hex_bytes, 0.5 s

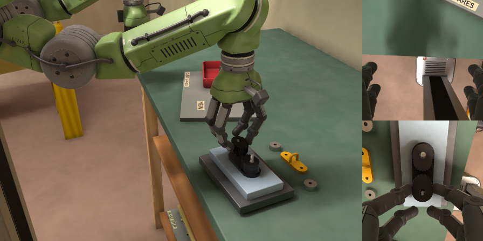R 92 412 640, 0 100 0, -91 0 -42, 25, tips 18 -20 147, 18 21 147, -18 14 144, -18 -15 145. L -142 396 1089, 0 100 0, 30 0 -95, 126, tips 18 74 147, 18 -74 147, -18 -74 147, -18 74 147. Base. Camera 491, -2 50 87, 100 3 0

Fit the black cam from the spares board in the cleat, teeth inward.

8028008BF800800800EA880081F7F48007DC7F48007E47F18008267F88007FC801800800800000800800800800800800800800800800800800800800800
